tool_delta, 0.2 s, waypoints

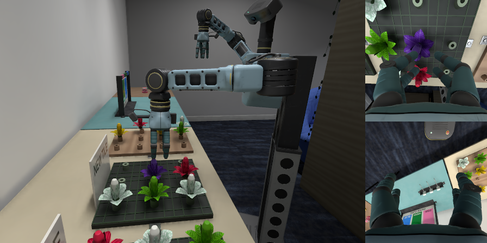R 119 -4 1296, 0 100 0, -29 0 -96, 112, tips 19 -66 131, 19 66 131, -19 66 131, -19 -66 131. L -67 286 587, -2 100 -4, -14 4 99, 30, tips 18 23 131, 19 -23 131, -19 -22 131, -19 22 131. Base. Camera 388, 1 30 95, 100 -2 0

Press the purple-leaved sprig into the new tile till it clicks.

R497504500500500500500t500500500i500500500r500500500 L501506486496496500498t500500500i500502503m500500500r500500500 B500500500
